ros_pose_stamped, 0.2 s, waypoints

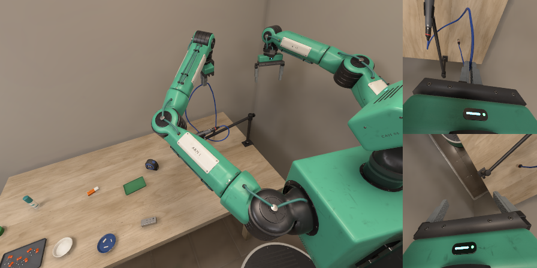R 735 -76 1269, -14 0 -99, 23 97 -3, 110. L 728 267 1313, 26 1 -97, 94 24 25, 5. Camera -118 424 1738, 74 -10 -66, -21 -98 -8
right_pose: {position: {x: 0.7350, y: -0.0765, z: 1.2690}, orientation: {x: -0.116, y: -0.991, z: 0.009, w: 0.070}}
right_gripper: {position: 0.1100}
left_pose: {position: {x: 0.7282, y: 0.2667, z: 1.3125}, orientation: {x: 0.610, y: 0.782, z: 0.083, w: 0.102}}
left_gripper: {position: 0.0050}

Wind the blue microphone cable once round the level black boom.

right_pose: {position: {x: 0.7347, y: -0.0767, z: 1.2689}, orientation: {x: -0.116, y: -0.991, z: 0.009, w: 0.069}}
left_pose: {position: {x: 0.7372, y: 0.2255, z: 1.3296}, orientation: {x: 0.673, y: 0.727, z: 0.090, w: 0.107}}
left_gripper: {position: 0.0000}
